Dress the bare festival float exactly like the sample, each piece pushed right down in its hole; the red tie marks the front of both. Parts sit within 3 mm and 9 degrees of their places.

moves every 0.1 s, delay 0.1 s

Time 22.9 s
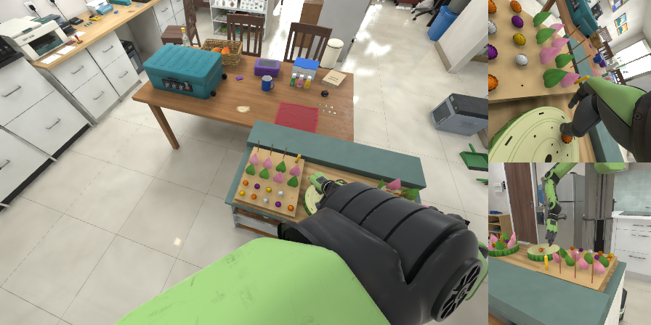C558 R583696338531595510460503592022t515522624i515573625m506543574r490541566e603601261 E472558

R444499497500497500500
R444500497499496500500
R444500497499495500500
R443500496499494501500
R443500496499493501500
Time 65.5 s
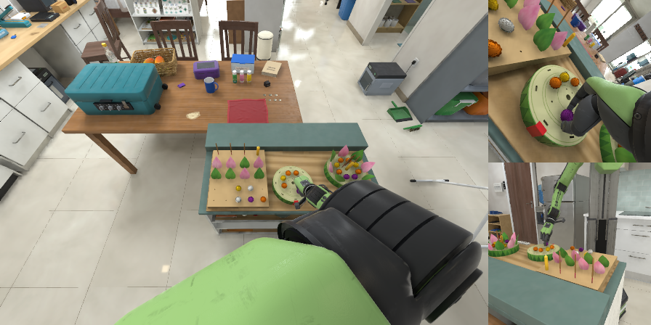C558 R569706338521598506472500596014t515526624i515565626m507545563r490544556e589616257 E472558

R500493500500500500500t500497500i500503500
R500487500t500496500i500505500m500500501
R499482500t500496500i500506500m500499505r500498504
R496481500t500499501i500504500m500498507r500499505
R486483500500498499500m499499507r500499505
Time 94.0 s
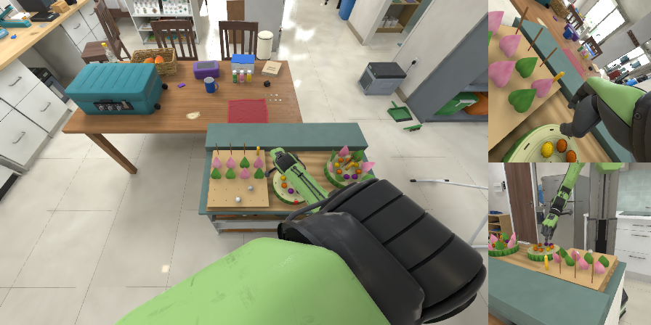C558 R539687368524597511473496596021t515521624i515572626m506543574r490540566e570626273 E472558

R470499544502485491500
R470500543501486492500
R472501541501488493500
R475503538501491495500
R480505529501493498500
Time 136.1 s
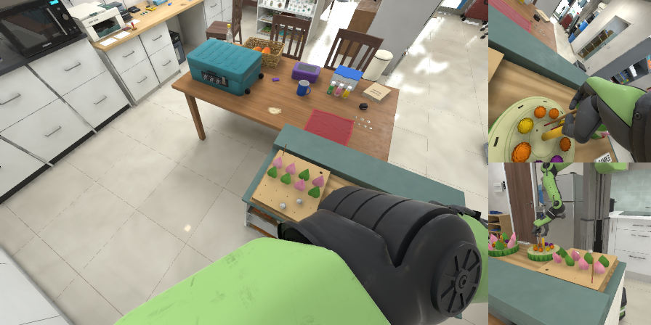C558 R625690309521597489585487551004t517533605i518560608m506543568r490541560e610589258 E472558

R500487500i500501500m500500501r500500502
R498483501502499498500t500499501i500502500m500500502r500499504
R496483502502499498500m500501503r500499505
R487488508503500499500m500501503r500499504
R476494515502502500500m500500502
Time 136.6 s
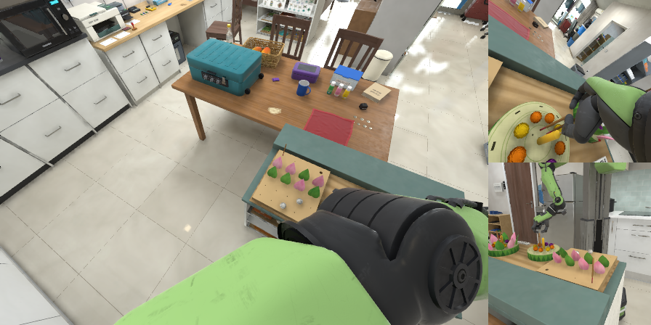C558 R624683310524597492584484552006t517532606i518562608m506544571r490540564e613583261 E472558

R464499523502503501500m500500502
R458500527500501502500m500500502r500500501
R455500530498498503500
R454500530497496504500
R453500530496493505500m500500501
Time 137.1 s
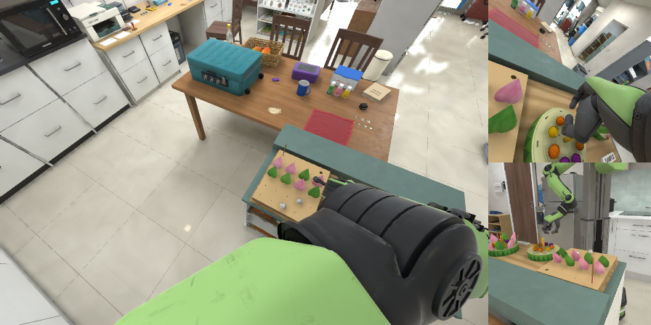C558 R604683323521597492585486552006t517532606i518562608m506544573r490540566e607595262 E472558

R453500531495490505500
R454500531494487505500
R455500530495485506500
R456500529495483506500
R457500528496482505500
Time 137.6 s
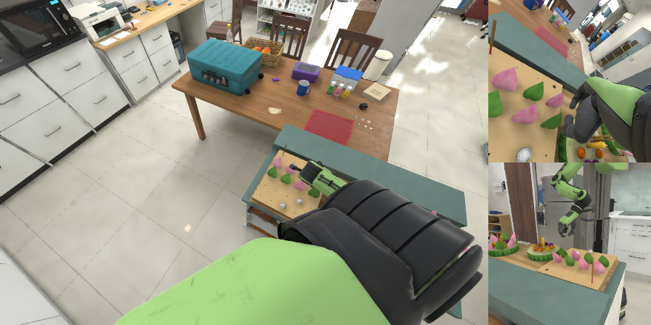C558 R580683339514598486573500569006t517532606i518562608m506544574r490540566e594610267 E472558

R459500527496482504500
R461501526497482504500
R462501525498481504500
R463500524499481503500
R464499523500481502500
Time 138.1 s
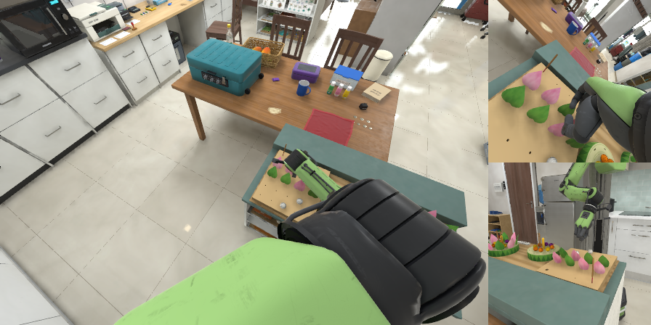C558 R560683352512598484546509588006t517532606i518562608m506544574r490540566e580620273 E472558

R464500523501481502500
R464500523501481502500
R464500524502482501500
R463500524503481501500
R463500524503481500500
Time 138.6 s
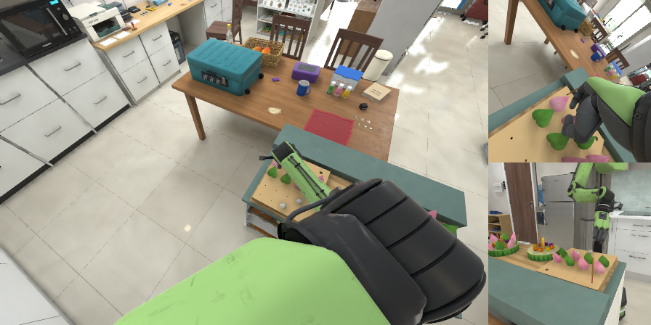C558 R542683365514598490514508599006t517532606i518562608m506544574r490540566e567625279 E472558

R462500524504482500500
R461500525505482500500
R458500526506482500500
R457500527506482500500
R455499529507483500500
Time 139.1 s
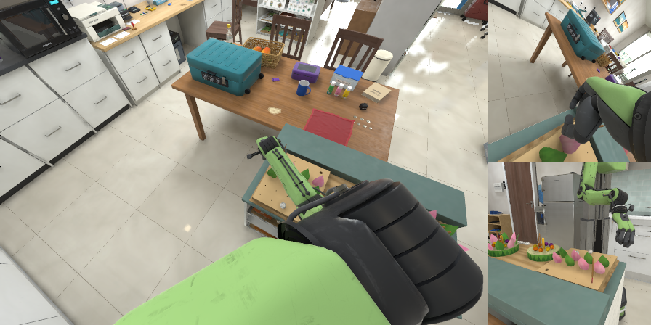C558 R521683379516599503481501598006t517532606i518562608m506544574r490540566e552628286 E472558

R455499529507484500500
R457500527507486500500
R459501525506488500500
R467502520504492500500
R476503515503495501500
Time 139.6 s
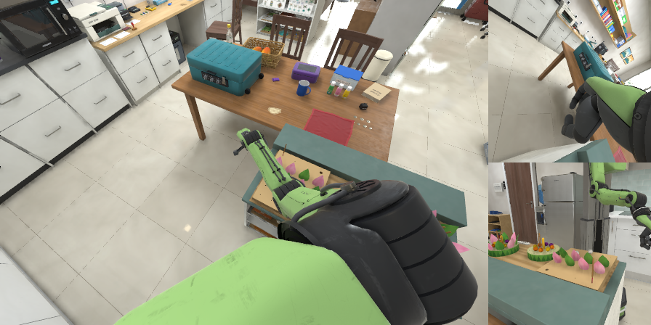C558 R499683394514597517457491590006t517532606i518562608m506544574r490540566e534625297 E472558

R488503508502497501500
R495502502
hold
R500500499500500500500
hold
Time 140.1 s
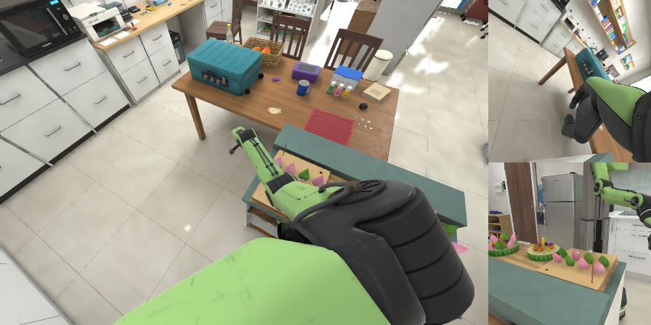C558 R494684397513597520454488588006t517532606i518562608m506544574r490540566e529622301 E472558

B502500506
B506500520
B510500538
R497501501 B515501554
B518501565
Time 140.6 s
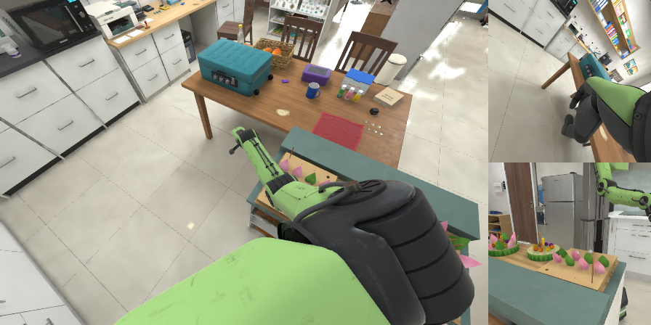C558 R494684397513597520454488588006t517532606i518562608m506544574r490540566e530622300 E472558

R497500501 B520501569
B519501568
B517501562
B514501550
R501499499 B510500534
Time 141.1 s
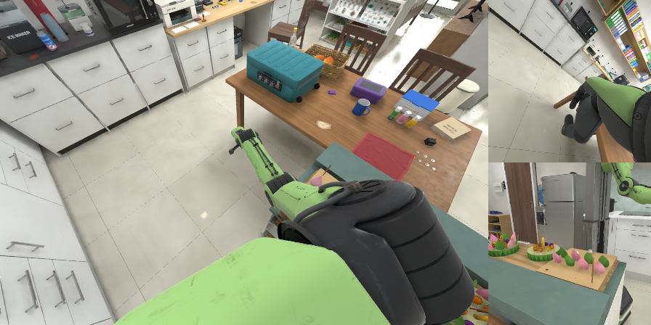C558 R494684396513597520453489588006t517532606i518562608m506544574r490540566e530622300 E472558

hold
R503500499 B501500498
B500500484
B500500471
R500500500 B500500459
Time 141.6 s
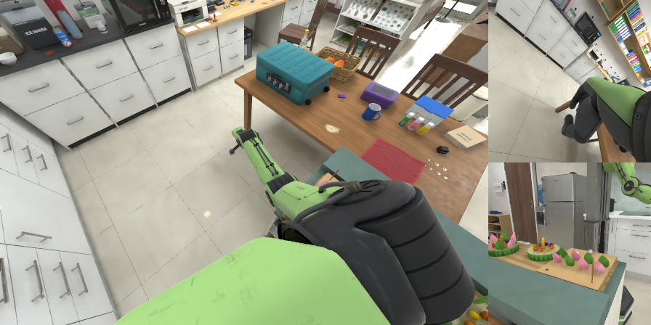C558 R495684397513597520454488588006t517532606i518562608m506544574r490540566e528622302 E472558

B500500449
R501500500 B500500440
B500500433
B500500426
B500500421
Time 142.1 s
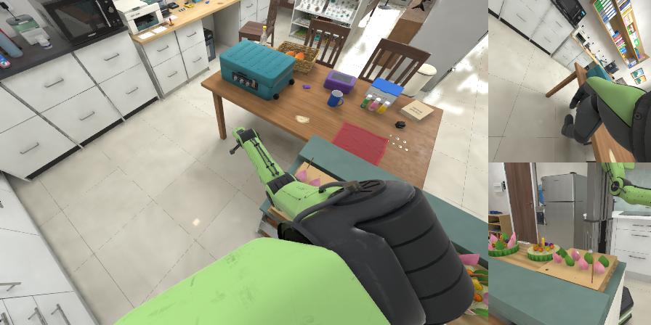C558 R495684396513597520454489588006t517532606i518562608m506544574r490540566e527622301 E472558

R500500500 B500500418
B500500417
B499500419
B499500422
B500500426
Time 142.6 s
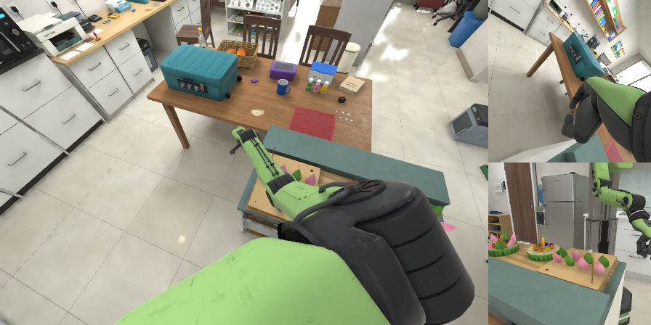C558 R495684396513597520454489588006t517532606i518562608m506544574r490540566e527622301 E472558

B500500432
B500500440
B500500450
R500499500 B500500461
R499499500 B500500472
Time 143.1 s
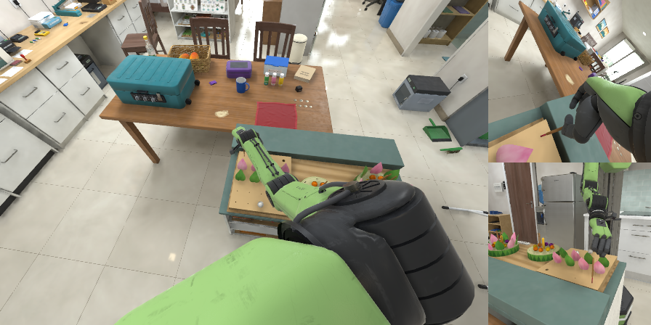C558 R495684396513597520454488588006t517532606i518562608m506544574r490540566e528622301 E472558

B500500484
R498500500
hold
hold
hold
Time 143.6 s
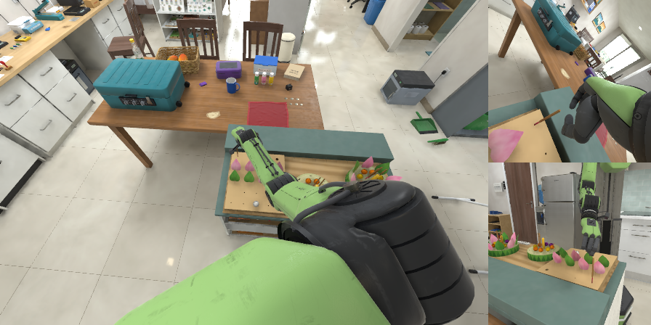C558 R495684396513597520454488588006t517532606i518562608m506544574r490540566e529622301 E472558

hold
R494502499500499500500t500499500i500501500
R488505498500498500500
R489511498500498500500
R496517499
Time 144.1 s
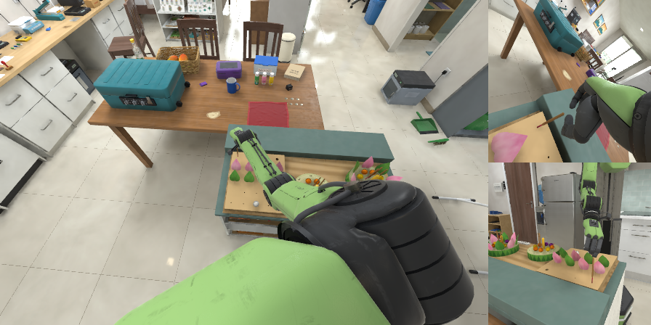C558 R492686396512597520452488587007t517531606i518563608m506544574r490540566e527622301 E472558

R499518500500499500500
R500515500
R500509500
hold
hold
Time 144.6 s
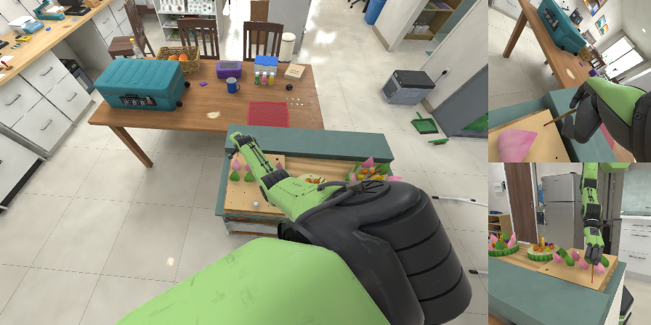C558 R491693396512597520451488586007t517531606i518563608m506544574r490540566e524620304 E472558

hold
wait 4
R501500500
hold
hold
hold
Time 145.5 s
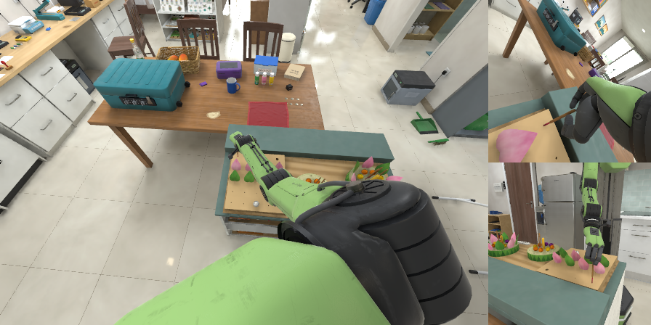C558 R492693396512597520451488586007t517531606i518563608m506544574r490540566e525620304 E472558

hold
R499500499
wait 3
Rt500504500i500496500
Rt500505500i500495500
Ri500495500
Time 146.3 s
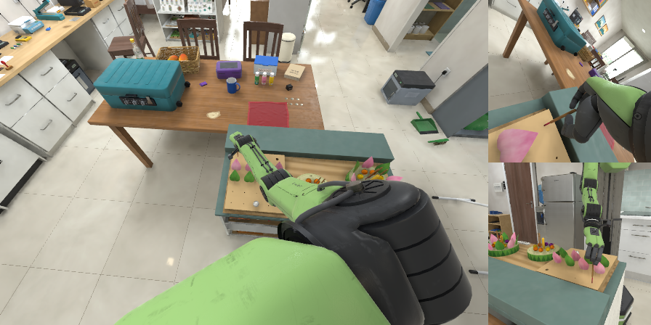C558 R491693396512597520451488586005t517533606i518561608m506544574r490540566e525620304 E472558

Ri500496500
hold
Rt500501500
Rt500498500
Rt500500499i500497499m500500498r500500498
Rt500499500i500499500m500499500r499500500
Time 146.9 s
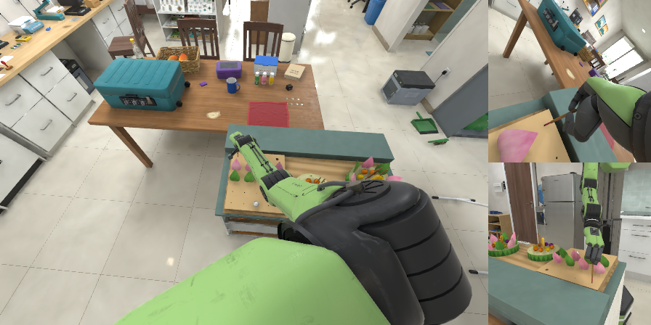C558 R491693396512597520451488586000t517536606i518557608m506544574r490540566e525620304 E472558

Rt500502499i500498499m500500499r500500499
Rt500502500i500501500m500500501r500500501
Ri500499499
Ri500498499m500500498r500501498
Rm500500497r500500497
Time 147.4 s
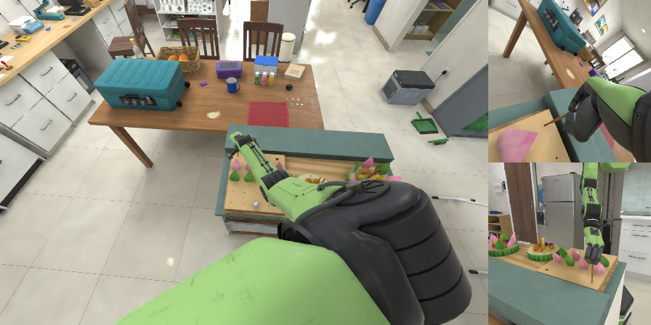C558 R491693396512597520451488586000t517537606i519556608m507544574r490540566e525620304 E472558

Rt500501499m500500497r500500497
Ri500498500m500500497r500500497
Rr500501498
hold
R500498500t500502499
R500496500m500500499
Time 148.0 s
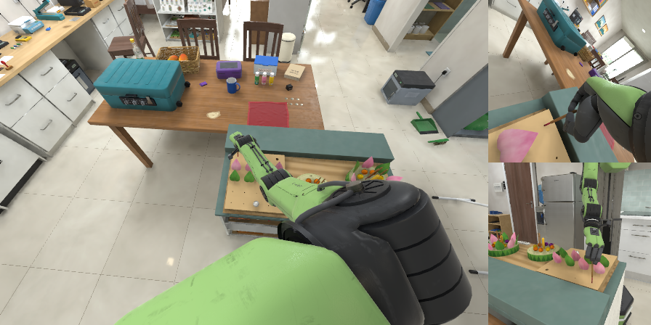C558 R491693396512597520451488586000t517537606i519554608m507544569r490541561e525620304 E472558

R500493500
R500491500t501502499
hold
hold
R500500500
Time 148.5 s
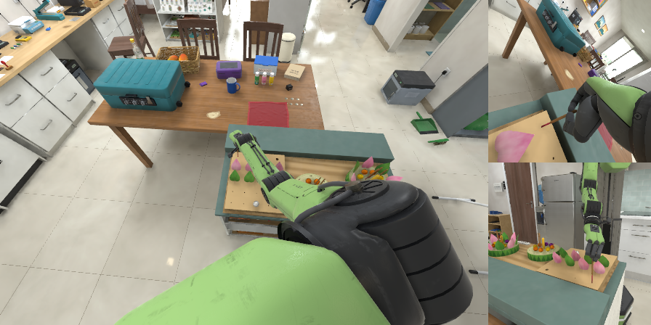C558 R491690396512597520451488586000t518537606i519554608m507544568r490541561e525621303 E472558

hold
R500500500
R500503500
R500507500
R499507500
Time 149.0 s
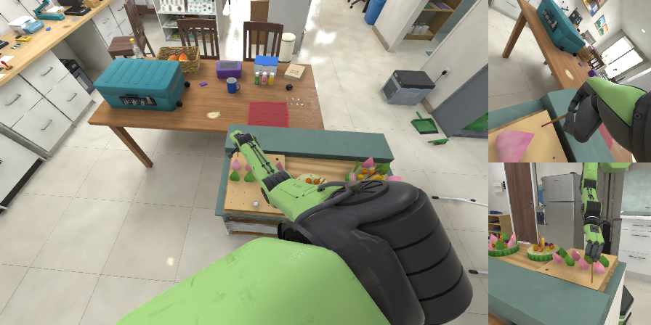C558 R491691396513597520451488586000t518537606i519554608m507544568r490541561e525621303 E472558

R499506500
hold
hold
hold
Rt500501500
Rt500500499i500499500
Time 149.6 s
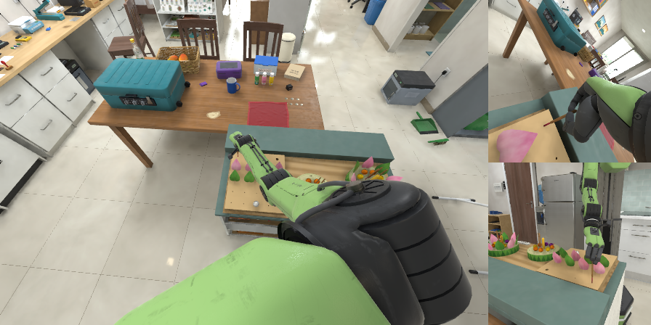C558 R491693396512597520451488586000t518537606i519554608m507544568r490541561e524620304 E472558

Rt500498500i500502500
Rt500497500i500503500
Rt500496501i499505500
Rt500495501i499508500m500500502r500500502
Rt500497500m500499503r500499503
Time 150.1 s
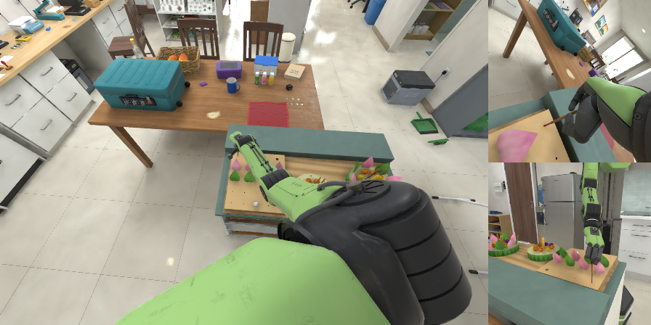C558 R491693396512597520451488586002t518533606i518558608m507544568r490541561e524620304 E472558

Rt500498500m500499504r500499504
Rm499500504
Rr500500502
R500495500
R500487500m500501501
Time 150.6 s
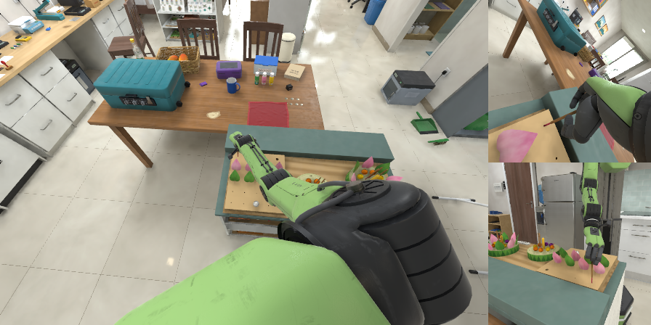C558 R491692396512597520451488586007t518531606i518563608m506543573r490540566e524620304 E472558

R500478500
R501473500500500499500
R501479500
R500495500500501500500
R500506500
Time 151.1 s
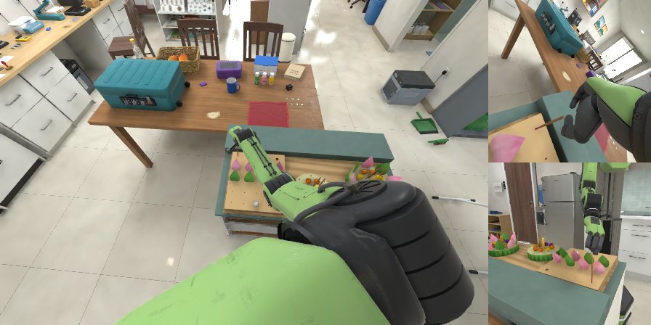C558 R491683396513597520451489586008t517531606i518564608m506544574r490540566e527622301 E472558

hold
R500501500500500500500
hold
hold
R501505502
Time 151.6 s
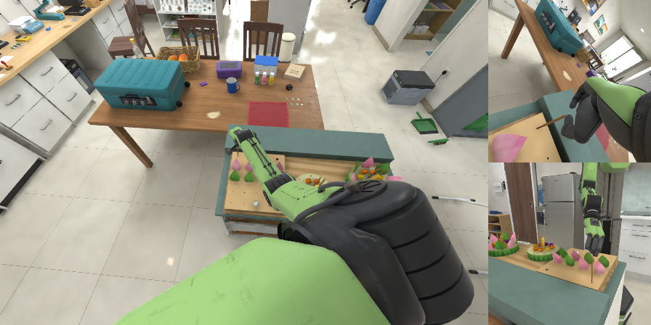C558 R492684396513597520452489587008t517531606i518564608m506544574r490540566e527622301 E472558

R502510504
R502514504
R501515502
R500515500
R499512499
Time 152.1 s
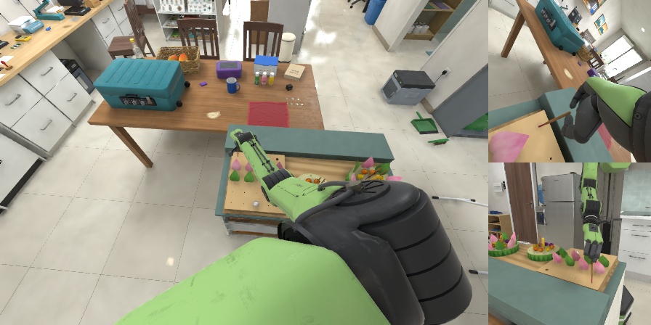C558 R492690397513597520452489587008t517531606i518564608m506544574r490540566e525620304 E472558

R499507500
hold
hold
hold
Rt500504500i500496500
Rt500505500i500495500
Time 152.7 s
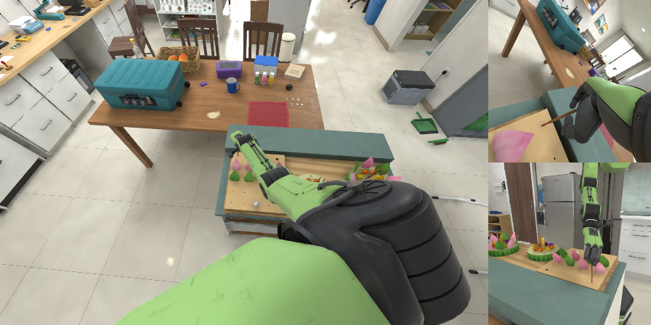C558 R492693397513597520452489587008t517531606i518563608m506544574r490540566e524619305 E472558

Ri500495500
Ri501495500
hold
Rt500501500
Rt500498500i500499499
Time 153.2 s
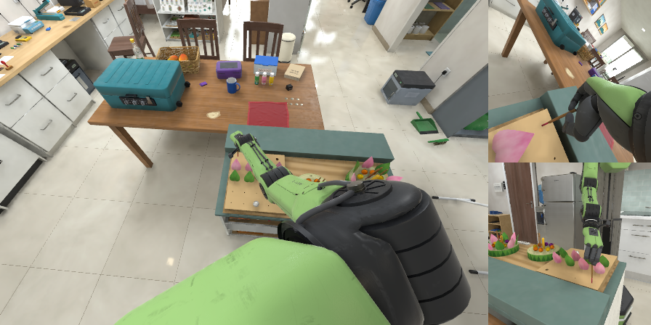C558 R492693397513597520452489587000t517536606i519556608m506544574r490540566e524619305 E472558

Rt500499499i500499498m500500498r500500498
Rt500501499i500497499m500500497r500500497
Ri500498499m500500497r500500497
Ri500499500m500500497r500500497
Ri500498500r500501498
Rm500500498
Rt500502499i500498499r500501499
Rt500503499i500498499m500500498r500500498
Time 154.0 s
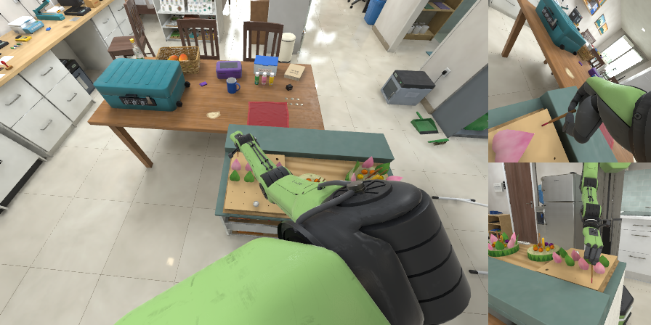C558 R492693397513597520452489587000t517536606i519554607m506544569r490541561e524619305 E472558

Rt501504499i501497499m500500497r500501498
R500498499r500501498
R500495499m500500498r500501498
R500493500i500496498
R500492500m500501499
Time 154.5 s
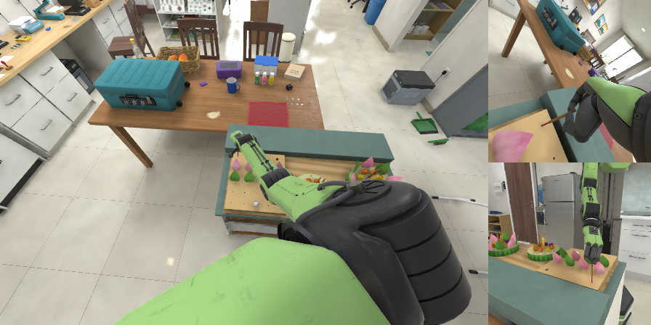C558 R492691397513597520452489587000t518536606i520553608m506544566r490543558e525619305 E472558

R500494500t500504498
hold
hold
hold
R500492500t501503499
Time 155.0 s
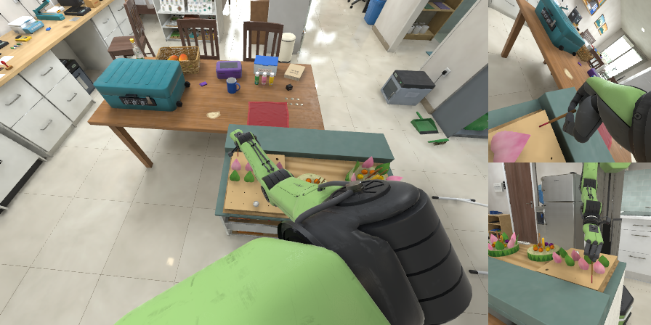C558 R492690397513597520452489587000t517537606i519553607m506545565r490543558e525620304 E472558

R500484500500501500500i501497499
R502476499m500499501r500499501
R506473496500502500500t500503499
R513470492501503500500m500499502
R521471486501504500500r500500501
